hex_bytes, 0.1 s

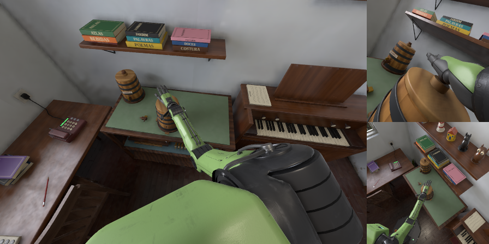R -129 651 582, -23 84 50, -34 -55 76, 30, tips 56 104 74, 27 143 97, 4 153 102, -18 145 97. Base. Camera 1646, 0 84 54, 100 0 0

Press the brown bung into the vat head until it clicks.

7FF7F7808800800800B10800800800800800800800800800800800800800800800
